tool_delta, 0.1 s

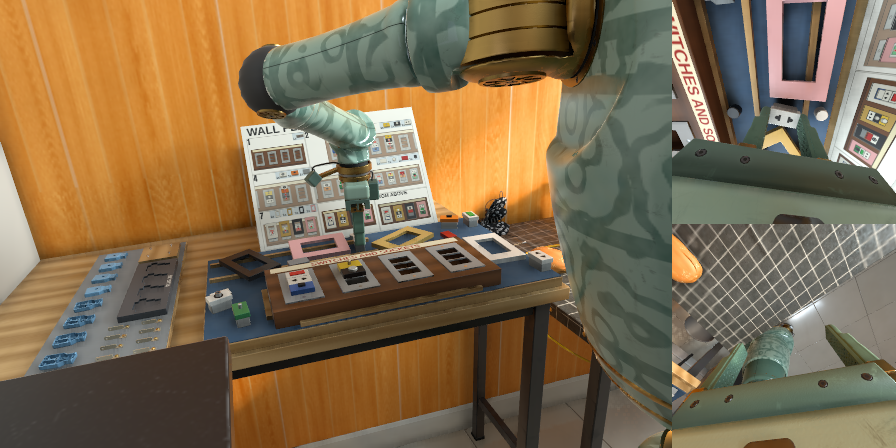R 693 294 825, 0 100 0, 99 0 -12, 110. L 17 357 896, 0 100 0, -1 0 100, 38. Base. Camera 408, -3 34 94, 100 8 0

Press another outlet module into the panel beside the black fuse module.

R500500500 L500500500500500500489 B500500500
